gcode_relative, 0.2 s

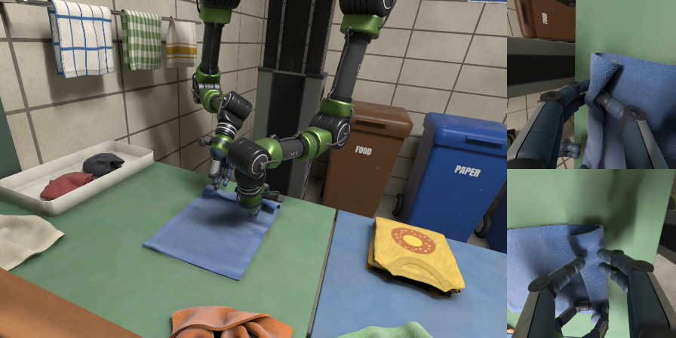R 313 -82 852, 8 -1 -100, -100 1 -8, 18, tips 0 -18 146, 12 17 147, -12 17 147. L 309 56 829, -81 0 -59, 59 0 -81, 0, tips 0 9 146, 12 -7 148, -12 -9 149. Base. Camera 1011 264 1273, -86 -29 -43, -36 93 8

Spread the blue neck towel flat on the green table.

T1 G91 G1 X-10.0 Y-0.9 Z0.9 A-0.2 B-5.5 C0.3 S17.7
T2 G91 G1 X0.0 Y-0.3 Z0.0
